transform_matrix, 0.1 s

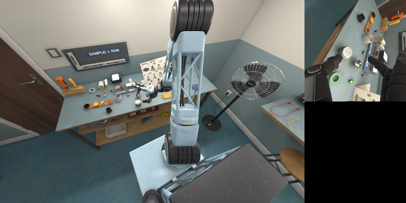R 610 -10 137, 45 62 -65, 72 18 67, 76, tips 0 -51 176, 30 123 159, 0 48 178, -30 123 159. Base. Camera 8 171 857, 55 -27 -79, -43 -90 0
matrix: -0.533 0.717 0.450 0.610 0.767 0.184 0.615 -0.010 0.358 0.673 -0.648 0.137; gripper: 0.076; thumb: 0.000 -0.051 0.176; index: 0.030 0.123 0.159; middle: 0.000 0.048 0.178; ring: -0.030 0.123 0.159
base: 0.000 0.000 0.000

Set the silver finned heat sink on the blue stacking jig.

matrix: -0.201 0.867 0.455 0.612 0.776 -0.143 0.614 0.002 0.598 0.477 -0.644 0.122; index: 0.030 0.125 0.156; ring: -0.030 0.125 0.156
